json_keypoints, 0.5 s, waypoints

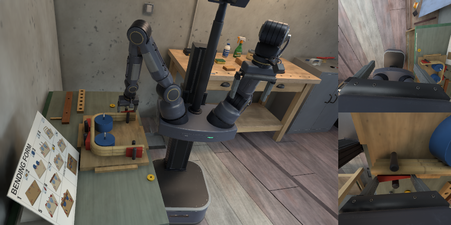R -52 -417 816, -26 -7 -96, 27 -96 0, 88. L 446 20 1259, 0 0 -100, 0 -100 0, 110. Base. Camera 1125 -388 1601, -83 16 -54, 9 98 16
{"right": {"points": [-21.1, -408.8, 931.9, -66.8, -365.3, 816.4, -37.8, -469.6, 816.3]}, "left": {"points": [446.1, 19.6, 1378.7, 445.9, -45.2, 1258.6, 445.9, 84.8, 1258.9]}, "base": [0.0, 0.0, 0.000]}

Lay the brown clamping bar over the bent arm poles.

{"right": {"points": [-20.1, -442.7, 1029.6, -58.9, -413.3, 913.2, -38.4, -488.8, 913.6]}, "left": {"points": [445.6, 21.3, 1378.9, 445.4, -43.5, 1258.9, 445.3, 86.5, 1259.0]}, "base": [-0.2, -0.1, 0.000]}
